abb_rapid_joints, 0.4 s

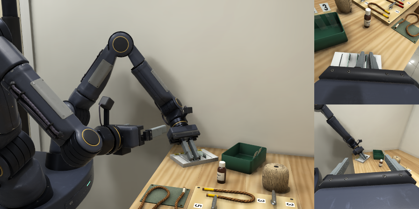R joints 11 11 -9 121 77 74 36, 427 -136 214, 39 92 -7, 92 -38 13, 110. L joints -12 35 -32 106 75 45 52, 539 160 30, 45 -62 -64, -81 -59 0, 14. Torso joints 475. Camera 622 -970 472, -18 96 -22, 98 19 0
T_ROB_R: MoveAbsJ [11.5,10.5,-9.5,120.8,76.7,73.6,35.7], vmax, fine, tool0;
T_ROB_R: g_MoveTo 110.0;
T_ROB_L: MoveAbsJ [-11.9,34.7,-31.5,106.4,74.9,45.3,51.9], vmax, fine, tool0;
T_ROB_L: g_MoveTo 14.0;
Set_torso [475.2];

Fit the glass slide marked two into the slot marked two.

T_ROB_L: MoveAbsJ [-13.5,32.7,-32.7,105.4,71.5,46.0,56.3], vmax, fine, tool0;
